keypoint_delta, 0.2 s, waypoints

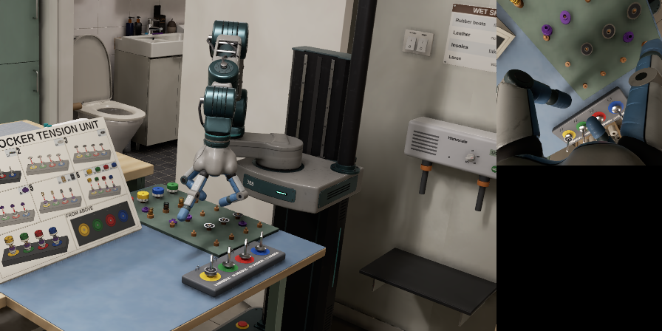R -34 616 1560, 0 100 -1, 86 0 -51, 38, tips 0 -28 128, 124 0 138, 0 29 127, -124 0 138. Base. Camera 722, 3 31 95, 100 -9 0

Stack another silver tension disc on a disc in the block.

R499510548495500500509500508t500500500i500500500m500500500r500500501 B500500500
